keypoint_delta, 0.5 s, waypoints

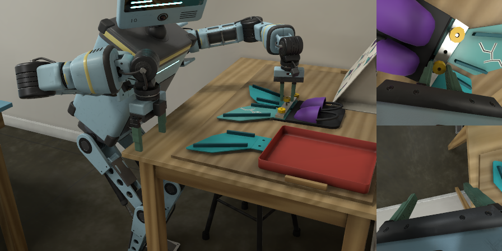R -119 534 1012, 0 100 0, 47 0 88, 110. L 370 634 1505, 1 100 -1, -98 1 21, 29. Base. Camera 703, -1 44 90, 100 3 0

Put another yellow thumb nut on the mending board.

R500500500 L528481548537501506464501493 B500500500
